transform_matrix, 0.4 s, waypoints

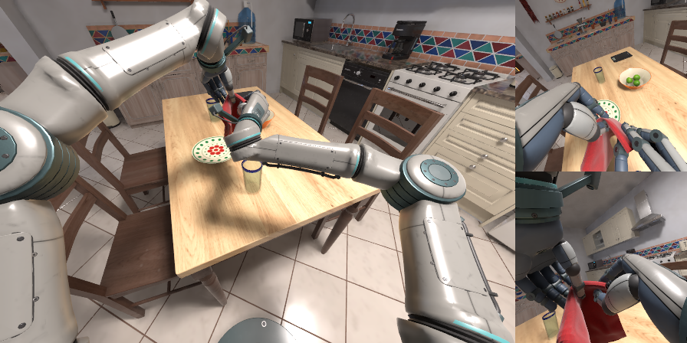R 669 21 327, 86 39 -32, 50 -71 50, 0, tips 16 43 119, 21 58 122, 4 59 122, -12 55 120, -28 57 108. L 690 61 337, 17 -31 -94, -88 -47 0, 0, tips 15 -38 123, 21 -52 120, 3 -49 124, -13 -48 119, -27 -49 106. Camera 133 -3 540, 73 -3 -69, -4 -100 0
right matrix: 0.036 0.503 0.864 0.669 0.592 -0.707 0.387 0.021 0.805 0.497 -0.323 0.327; gripper: 0.000; thumb: 0.016 0.043 0.119; index: 0.021 0.058 0.122; middle: 0.004 0.059 0.122; ring: -0.012 0.055 0.120; little: -0.028 0.057 0.108
left matrix: 0.436 -0.884 0.166 0.690 -0.829 -0.467 -0.308 0.061 0.350 -0.003 -0.937 0.337; gripper: 0.000; thumb: 0.015 -0.038 0.123; index: 0.021 -0.052 0.120; middle: 0.003 -0.049 0.124; ring: -0.013 -0.048 0.119; little: -0.027 -0.049 0.106

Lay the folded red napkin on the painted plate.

right thumb: 0.017 0.056 0.114; index: 0.020 0.046 0.118; middle: 0.005 0.054 0.120; ring: -0.013 0.054 0.120; little: -0.027 0.056 0.108
left matrix: 0.436 -0.884 0.166 0.693 -0.829 -0.467 -0.308 0.062 0.350 -0.003 -0.937 0.337; thumb: 0.015 -0.043 0.120; index: 0.021 -0.054 0.120; middle: 0.003 -0.053 0.123; ring: -0.013 -0.055 0.120; little: -0.029 -0.055 0.108
